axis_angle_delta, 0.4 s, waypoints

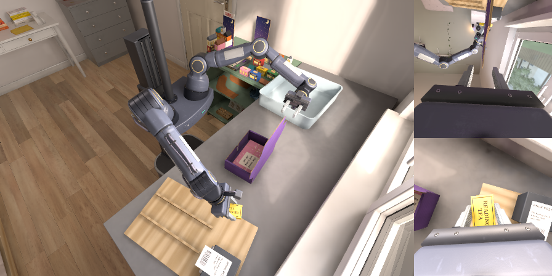R 656 -354 163, 42 22 -88, 46 -89 0, 51. L 636 130 288, 1 -100 0, 100 1 -3, 44. Base. Camera 773 -610 953, -41 47 -78, 79 61 -5

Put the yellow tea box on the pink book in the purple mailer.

right position: -10.6 13.4 0.4; rotation: 0.04 0.01 -1.00 8.2; gripper: 4.9
left position: 0.0 0.0 0.0; rotation: 0.67 0.56 0.48 0.1
base: 0.0 0.0 0.0
